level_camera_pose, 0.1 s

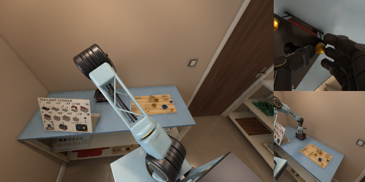R -276 759 735, 4 100 -5, 54 -7 -84, 18, tips 0 -20 176, 30 17 177, 0 21 178, -30 15 177. Base. Camera 1758, 0 70 71, 100 0 0
R431690434504600495554493416018t500500500i500500500m500500500r500500500 B500500500

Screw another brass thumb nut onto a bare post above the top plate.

R431690434504600495554493416004t500501500m500498500r500499500
